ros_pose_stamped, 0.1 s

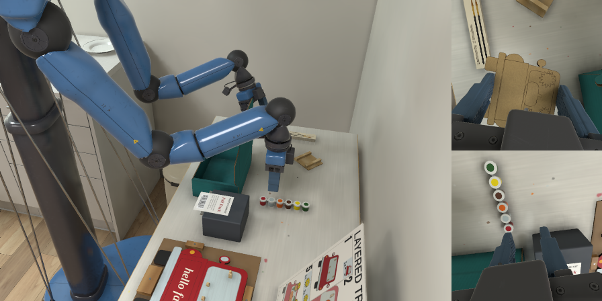R 571 -111 134, 0 0 -100, -15 -99 0, 37. L 541 272 105, 38 -22 -90, -54 -84 -2, 88. Base. Camera 476 -964 853, -4 81 -59, 100 5 0
right_pose: {position: {x: 0.5711, y: -0.1107, z: 0.1336}, orientation: {x: 0.997, y: -0.077, z: 0.001, w: 0.000}}
right_gripper: {position: 0.0372}
left_pose: {position: {x: 0.5412, y: 0.2723, z: 0.1050}, orientation: {x: 0.933, y: -0.278, z: 0.221, w: 0.054}}
left_gripper: {position: 0.0880}
base: {forward: 0.0000, left: 0.0000, turn_left: 0.000}

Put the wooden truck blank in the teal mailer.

right_pose: {position: {x: 0.5711, y: -0.1108, z: 0.1335}, orientation: {x: 0.997, y: -0.077, z: 0.002, w: 0.000}}
left_pose: {position: {x: 0.4904, y: 0.2713, z: 0.1079}, orientation: {x: 0.947, y: -0.232, z: 0.216, w: 0.043}}
left_gripper: {position: 0.0780}
